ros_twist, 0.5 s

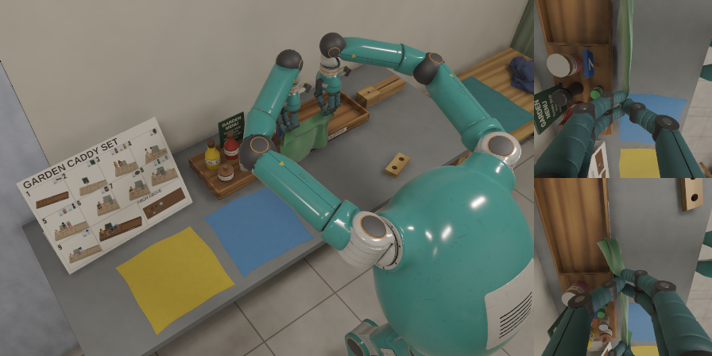R 558 -58 1035, 0 0 -100, -100 -4 0, 0, tips 0 -5 146, 12 5 147, -12 5 146. L 559 92 1038, 0 0 -100, -100 1 0, 0, tips 0 6 145, 12 -3 148, -12 -3 146. Base. Camera -344 795 2074, 55 -38 -74, -57 -82 0

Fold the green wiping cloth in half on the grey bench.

right_twist: {linear: {x: -0.025, y: 0.000, z: -0.024}, angular: {x: 0.00, y: 0.00, z: 0.00}}
right_gripper: {position: 0.000}
right_thumb: {thumb_x: 0.000, thumb_y: 0.000, thumb_z: 0.000}
right_index: {index_x: 0.000, index_y: 0.000, index_z: 0.000}
right_middle: {middle_x: 0.000, middle_y: 0.000, middle_z: 0.000}
left_twist: {linear: {x: -0.026, y: 0.002, z: -0.025}, angular: {x: 0.00, y: 0.00, z: 0.00}}
left_gripper: {position: 0.000}
left_thumb: {thumb_x: 0.000, thumb_y: 0.000, thumb_z: 0.000}
left_index: {index_x: 0.000, index_y: 0.000, index_z: 0.000}
left_middle: {middle_x: 0.000, middle_y: 0.000, middle_z: 0.000}
cmd_vel: {linear: {x: 0.000, y: 0.000}, angular: {z: 0.000}}
